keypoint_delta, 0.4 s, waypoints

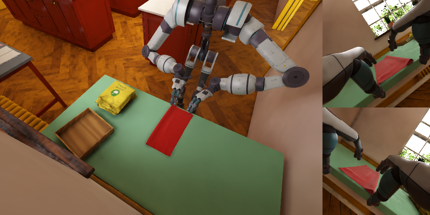R 126 918 710, -16 78 -60, -21 -62 -76, 101, tips 21 -3 153, 30 119 155, 6 119 154. L 254 922 643, -42 78 -46, 53 62 58, 100, tips 21 2 154, 30 -118 155, 6 -118 155. Base. Camera 974, 2 82 58, 100 -2 0

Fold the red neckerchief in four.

R504554498495495483498484493t500500500i500500500m500500500 L499556496488496489495484496t500500500i500500500m500500500 B500500500
